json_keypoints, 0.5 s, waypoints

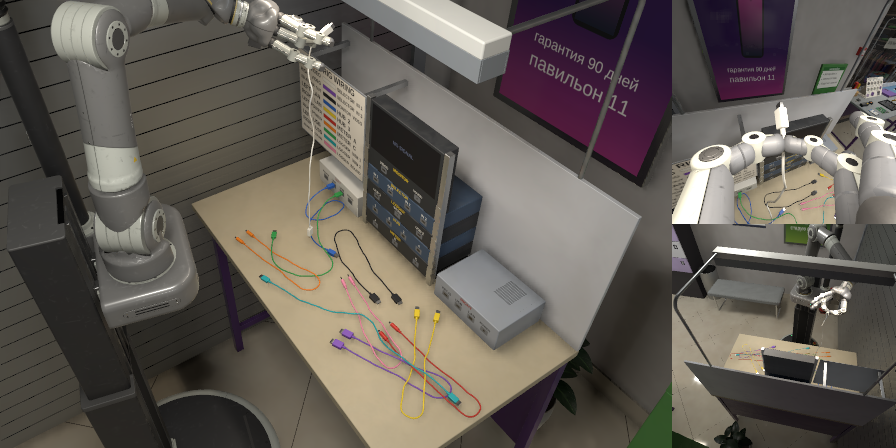R 571 291 674, 90 -22 -37, -21 -98 8, 0, tips 0 -11 158, 30 94 176, 0 8 160, -30 95 176. Camera 146 -994 1338, 25 68 -69, 94 -35 0
{"arm": {"points": [463.2, 318.1, 718.1, 573.5, 301.2, 672.8, 569.4, 281.7, 674.5], "thumb": [0.0, -10.8, 157.7], "index": [30.3, 94.2, 176.1], "middle": [0.0, 7.9, 159.8], "ring": [-30.3, 94.8, 175.9]}}

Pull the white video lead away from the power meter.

{"arm": {"points": [463.2, 318.1, 718.2, 573.5, 301.4, 672.9, 569.3, 281.5, 674.6], "thumb": [0.0, -3.5, 153.5], "index": [30.3, 94.7, 176.0], "middle": [0.0, -4.6, 152.0], "ring": [-30.3, 95.7, 175.6]}}
